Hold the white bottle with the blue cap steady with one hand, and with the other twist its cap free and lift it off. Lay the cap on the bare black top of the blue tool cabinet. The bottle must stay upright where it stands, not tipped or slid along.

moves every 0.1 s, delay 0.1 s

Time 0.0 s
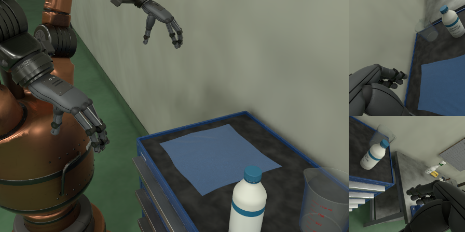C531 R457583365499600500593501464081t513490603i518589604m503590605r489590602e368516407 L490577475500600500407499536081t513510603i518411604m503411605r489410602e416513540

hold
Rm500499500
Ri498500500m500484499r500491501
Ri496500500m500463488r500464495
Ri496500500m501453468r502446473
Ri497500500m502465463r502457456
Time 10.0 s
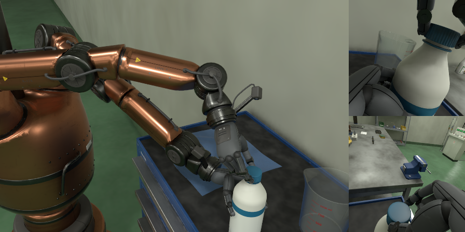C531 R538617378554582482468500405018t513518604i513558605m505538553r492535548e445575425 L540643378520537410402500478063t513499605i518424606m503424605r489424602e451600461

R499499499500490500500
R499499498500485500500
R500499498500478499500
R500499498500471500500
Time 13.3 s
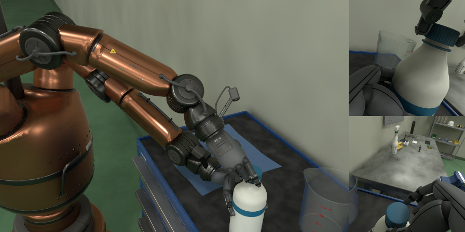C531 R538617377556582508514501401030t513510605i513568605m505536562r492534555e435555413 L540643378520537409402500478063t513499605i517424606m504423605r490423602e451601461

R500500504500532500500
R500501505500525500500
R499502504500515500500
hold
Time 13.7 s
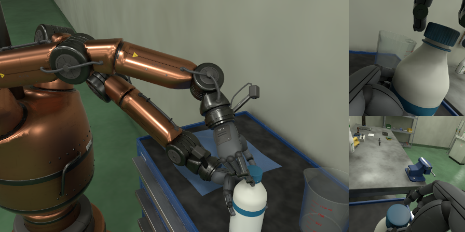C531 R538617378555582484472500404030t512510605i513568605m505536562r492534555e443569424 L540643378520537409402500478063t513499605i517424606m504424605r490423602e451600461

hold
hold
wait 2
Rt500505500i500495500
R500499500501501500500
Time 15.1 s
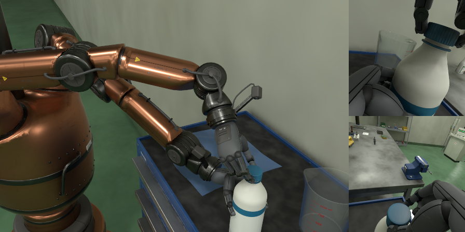C531 R538617378555582483471500404020t513515605i513559605m505536562r492534555e445574425 L540643378520537409402500478063t513499605i517424606m504424605r490423602e451600461

R499499497500475500500t502522495i503480494r500500497e482457481
R499499497500468500500t501523494m500500497
R499499497500465500500t501522494m500500497r500500498
R500499497500464500500r500500498
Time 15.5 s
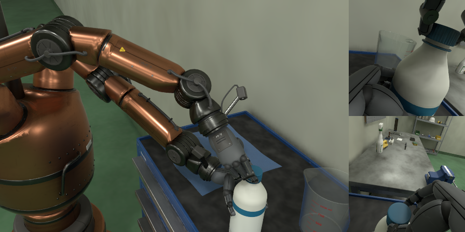C531 R538617378557582506510500401018t513516604i513558605m505536558r492534552e438558418 L540643378520537410402500478063t513499605i517424606m504424606r490423602e451601461

R501500497500466500500i503480493m500500497r500500498
R501500497500469500500
R502499497500470500500m500500497r500500498
R502499497500470500500
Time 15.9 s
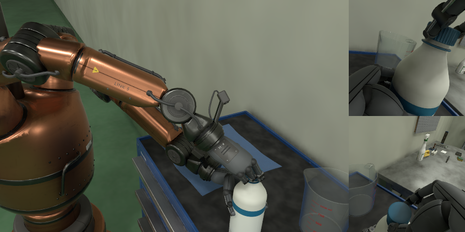C531 R539617378547582532556500417018t513517604i513559605m505536555r492534550e429558401 L540643378520537410402500478063t513499605i517424606m504424606r490423602e451600461

R501499496500472500500
R501499497500476500500m500501499r500501498
R500499498500481499500
R499500499500489499500
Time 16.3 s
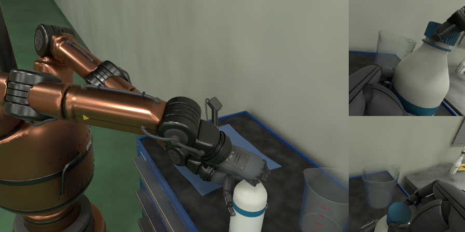C531 R539616377531582548583500445018t513517604i513559605m505537553r492534548e429576391 L540643378520537410402500478063t513499605i517424606m504424606r490423602e451600461

R499500500500496500500
Ri502479493m500501500r500501499
R499500500
Rt501515497i502485496r500501500
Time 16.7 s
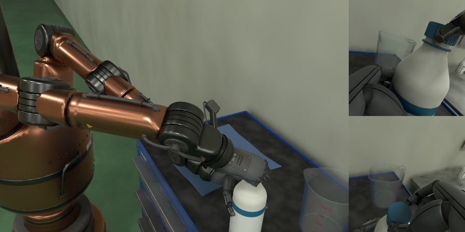C531 R539616378528582550587500451019t513517604i513559605m505538553r492535547e432581394 L540643378520537410402500478063t513499605i518424606m504424606r490423602e451600461

Rt500504499i501496499m500499500r500500501
R499500499500501500500t500499500i501501500r500499501
Rt500497500i501503500
R499499500500503500500t500495500i501505500
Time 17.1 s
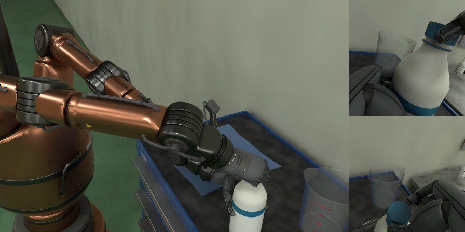C531 R539617377529582550587500450021t514516604i513561605m505537553r492535548e432580394 L540643378520537409402500478063t513499605i518424606m504424606r490423602e451600461

R500498501500509500500t499493500i500508500m500499504r500499504
R499498502500515500500t499495500i499506500m500499506r500499505
R498500503500522500500t500498500m500499506r500499505
R498500504500527500500m500500505r500500504
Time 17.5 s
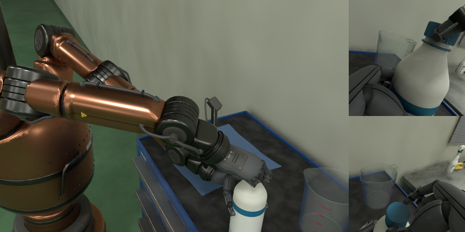C531 R539617377536582544577500436030t513509604i513568605m505536557r492534552e428574390 L540643378520537409402500478063t513499605i518424606m504424606r490423602e451600461

R498499504500529500500m500501504e506461530
R498499503501530500500r500500502e512470540
R498499502501531500500
R499498502500533500500
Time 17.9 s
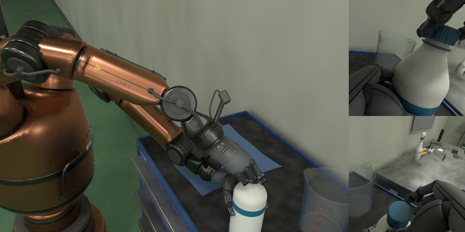C531 R538617378551582525543501409030t513510604i513568605m505537562r492534555e430558402 L540643378520537409402500478063t513499605i518424606m504424606r490423602e451601461

R500499503500535500500
R501499504500536500500
R500499504499533500500
R500501505500526500500
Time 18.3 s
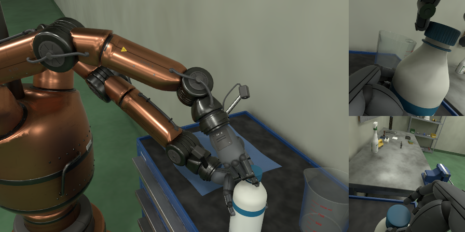C531 R538616377557582496492500400030t513510604i513568605m505537562r492534555e438559419 L540643378520537409402500478063t513499605i518424606m504424606r490423602e451600461

R499501504500518500500
hold
R499501501500502500500
hold
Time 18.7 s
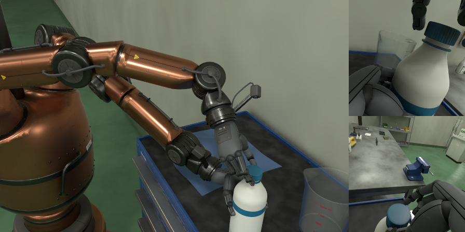C531 R538616378555582483471500404030t513510604i513568605m505537562r492534555e444572425 L540643378520537409402500478063t513499605i518424606m504424606r490423602e451600461

hold
R500499500
Rt500505500i500495500
hold
Rt500505500i500495500
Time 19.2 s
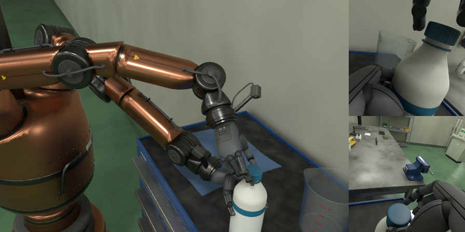C531 R538616378555582483471500404027t513512604i513566605m505537562r492534555e444572425 L540643378520537409402500478063t513499605i518424606m504424606r490423602e451600461

Rt500504500i500495500
R500500501500501500500t500499500i500495500
Ri500496500
Ri500495500
